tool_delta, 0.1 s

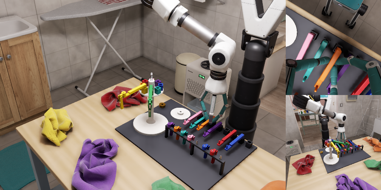R 274 749 976, -1 100 -1, 67 0 -74, 11, tips 0 -15 199, 8 6 198, -9 7 198. Base. Camera 803, 0 54 84, 100 0 0

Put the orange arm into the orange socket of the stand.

R498500478500500500489t500505499i497496499m502497499 B500500500
